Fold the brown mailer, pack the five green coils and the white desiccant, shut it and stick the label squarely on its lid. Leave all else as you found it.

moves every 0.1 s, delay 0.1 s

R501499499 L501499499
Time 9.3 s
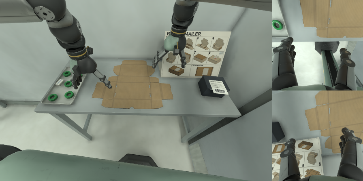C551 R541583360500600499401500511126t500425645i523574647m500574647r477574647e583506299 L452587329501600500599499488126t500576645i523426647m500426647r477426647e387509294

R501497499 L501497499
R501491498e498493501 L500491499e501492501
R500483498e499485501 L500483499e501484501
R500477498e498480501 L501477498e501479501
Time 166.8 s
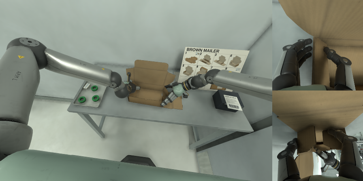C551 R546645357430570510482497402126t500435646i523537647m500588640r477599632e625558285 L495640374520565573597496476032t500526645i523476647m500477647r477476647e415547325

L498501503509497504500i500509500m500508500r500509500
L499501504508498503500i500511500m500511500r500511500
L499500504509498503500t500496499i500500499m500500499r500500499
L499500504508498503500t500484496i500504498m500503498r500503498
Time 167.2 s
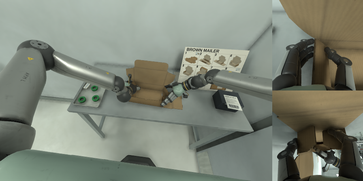C551 R546645357430570510482497402126t500435646i523537647m500588640r477599632e625558286 L494640375515556581598504479026t500528645i523483647m500485647r477485647e420550326

L499501503505499502500t500472489i500509495m500507495r500507495
L498500502502499501500t500468486i500513494m500512495r500512495
Lt500474488i500512495m500512495r500509496
Lt500480491i500514495m500513496r500510497
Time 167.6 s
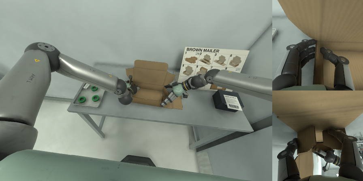C551 R545645357429570510483497402126t500436646i523537647m500588640r477599632e624557285 L494641376513553584598507481008t500514641i523487644m500488644r477489643e422552327

Lr500510497
Li500513496r500510497
Lt500479491i500513496m500513496r500510497
Lt500478490r500510496
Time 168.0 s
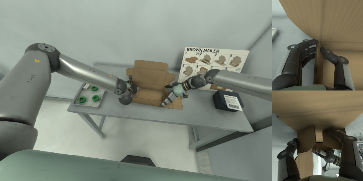C551 R545645357430570510483497402126t500436646i523537647m500588640r477599632e624557286 L494641376512553584598507481008t500515642i523489645m500490644r477491644e422552327

L499501500m500513495
L499503500t500477489i500514495m500514495r500511496
L499504499
L499506499
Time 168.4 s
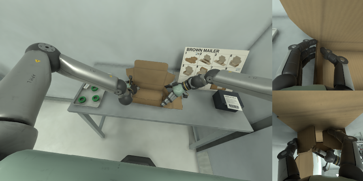C551 R545645357430570510483497402126t500435646i523537647m500588640r477599632e624558286 L494641376512552584598507481007t500515643i523490645m500490645r477491644e422552327

L499508499m500514494r500512495
L499510498
L499512498t500476487i500513494m500512495r500510496
L499514497
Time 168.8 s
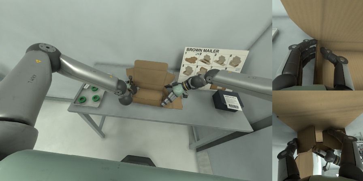C551 R545645358430570510483497402126t500435646i523537647m500588640r477599632e624558286 L494641376512552585598507482007t500515642i523489645m500490645r477491644e422552327

L499515497
hold
hold
L499514497501501500500
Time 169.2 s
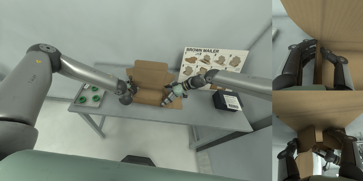C551 R545645358429570510483497402126t500435646i523537647m500588640r477599632e624558287 L494641377512552584598507482006t500514642i523489645m500490645r477491644e422553328

L499515497503501500500
L499515496505501500500
L499515496506502499500
L499516496507502498500
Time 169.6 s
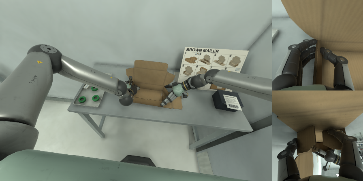C551 R545645358429570510483497402126t500435646i523537647m500588640r477599632e624558287 L494641377512550586598507482006t500514642i523489645m500490645r477491644e422553328

L499516496509502498500
hold
R497500504500501499500t500494495m500492504 L504496505505504502500i500509496 B500500500
Rt500489493
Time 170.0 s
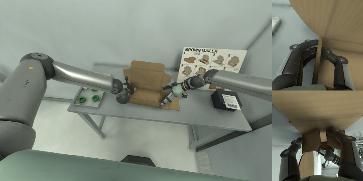C551 R545645358429570510482496402110t500449648i523532647m500576646r477596635e623558288 L488644376508560580599502489003t500514642i523493643m500493644r477492644e413559326

R499500502t500488493i500497500m500497501r500497502 Lt500477488
Rt500485493i500497500m500495502 Lt500479489i500511495m500511495r500511495
R501500496501500500500t500495499i500496500m500493502r500496502
Rt500499502m500495502r500496502 Li500513494m500513494
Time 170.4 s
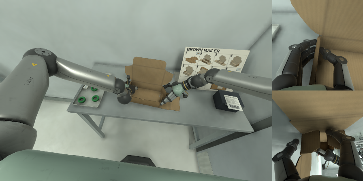C551 R545644357429570510483496402122t500434641i523529647m500573647r477595636e624557285 L491643376509555583599505486003t500511642i523491645m500491645r477490645e418555325

hold
hold
R502497500
R506491499
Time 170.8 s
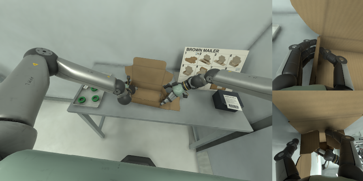C551 R546644357430570509483496401119t500436644i523528647m500572648r477594636e625557285 L491643376509554584599505486003t500511642i523491645m500491645r477490645e418555325

R510486497t500502501
R514483495r500497502
R516481492 Lt500485493i500510495m500510495r500509496
R517480490 Lt500489495i500509496m500508496r500507497
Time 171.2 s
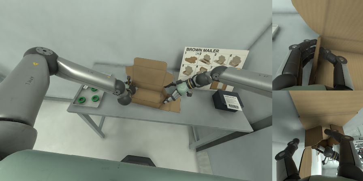C551 R551637355430570510483497402116t500437645i523527647m500570649r477591637e629553280 L491643375510554584599505485003t500512642i523491645m500491645r477490645e419555325

R516476487
R513476485
R507485489 Lt500486494i500510496m500510496r500509497
R501495496
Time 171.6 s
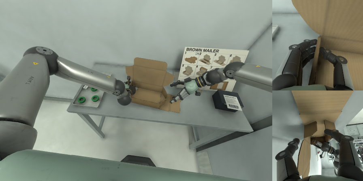C551 R557628350430570510483497402116t500437645i523527647m500570649r477591638e633549273 L491643376511554584599505485004t500512642i523491645m500491645r477490645e419554326

hold
hold
L499499499
hold
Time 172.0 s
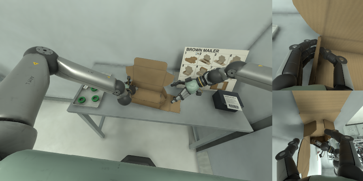C551 R557628350430570510483497402115t500437645i523527647m500570649r477591638e633549273 L491643375511554584599505485004t500513642i523492645m500491645r477490645e419554325

L499499499501500499500t500490497i500507497m500507498r500506498
L499500499500500497500t500493498i500506498m500505498r500505498
L499501499500500496500t500495499i500505498m500504499r500504499
L498502499500500496500t500497499i500504499r500503499
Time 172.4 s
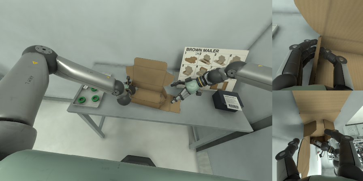C551 R557628350430570510483497402115t500437645i523527647m500570649r477591638e633549273 L491643376512553584599501485005t500513643i523492645m500491646r477490646e419553326

L499502499501500497500m500503499
L498504499502500498500
L499504498t500494498i500505498m500505498r500505498
L499504498503500499500
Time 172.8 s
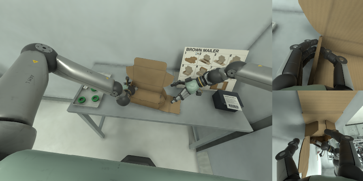C551 R557628350430570510483497402115t500437645i523527647m500570649r477591638e633549273 L491644376513553584599499485005t500514644i523493645m500491646r477489646e419552326

L499506498
L498507498503501499500
Lt500495499i500503499m500504499
L499507498t500494498i500501500m500502499r500503499
